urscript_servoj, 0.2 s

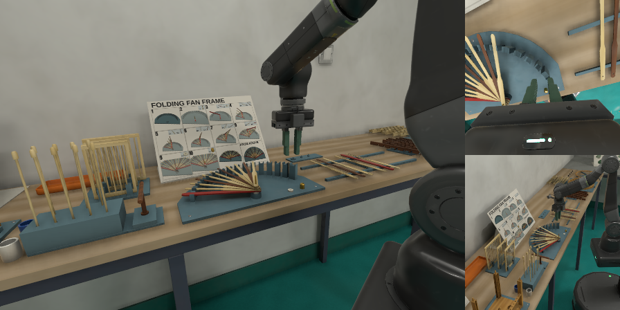R joints 11 19 99 0 62 26, 430 -140 92, 1 0 -100, -60 -80 -1, 21. Torso joints 334. Base. Camera 97 425 266, 70 -67 -27, -70 -71 -6
servoj([0.1993, 0.3342, 1.7229, 0.0049, 1.0783, 0.4477])
rq_move(206)
set_torso([0.334])
set_base([0.000, 0.000, 0.0000])

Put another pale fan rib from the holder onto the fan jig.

servoj([0.3281, 0.3356, 1.7375, -0.0032, 1.0612, 0.2528])
set_base([0.000, 0.000, 0.0001])
